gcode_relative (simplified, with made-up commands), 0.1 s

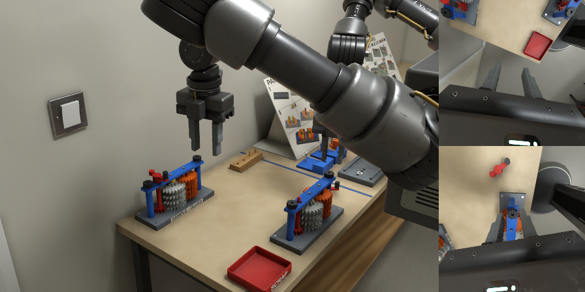R 368 -117 962, 0 0 -100, -96 -27 0, 30. L 487 252 1098, 0 0 -100, -98 -18 0, 41. Base. Camera -69 867 1487, 58 -69 -42, -77 -64 -2

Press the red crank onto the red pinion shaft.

T1 G91 G1 X0.4 Y-3.3 Z0.6 A0.0 B0.1 C7.5 S33.4
T2 G91 G1 X0.0 Y0.0 Z0.0 A0.0 B0.0 C0.0 S41.8
